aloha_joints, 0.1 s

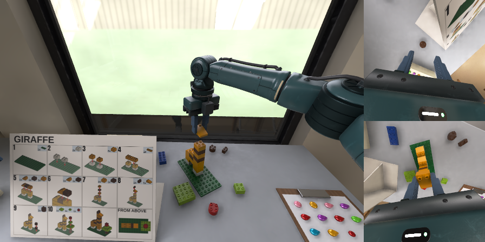R joints 102 9 -95 60 101 -93 21, 560 -41 958, 1 0 -100, 49 -87 0, 30. L joints 101 87 -92 78 100 -95 -72, 391 569 923, 9 -19 -98, -90 -44 0, 51. Torso joints 303. Base. Camera 119 4 1254, 85 4 -52, 4 -100 0
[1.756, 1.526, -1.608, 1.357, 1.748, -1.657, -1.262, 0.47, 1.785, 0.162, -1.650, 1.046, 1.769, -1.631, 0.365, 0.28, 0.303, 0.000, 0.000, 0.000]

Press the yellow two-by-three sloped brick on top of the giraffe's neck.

[1.619, 1.534, -1.677, 1.365, 1.787, -1.462, -1.318, 0.47, 1.785, 0.163, -1.650, 1.046, 1.769, -1.631, 0.365, 0.01, 0.303, 0.000, 0.000, 0.000]
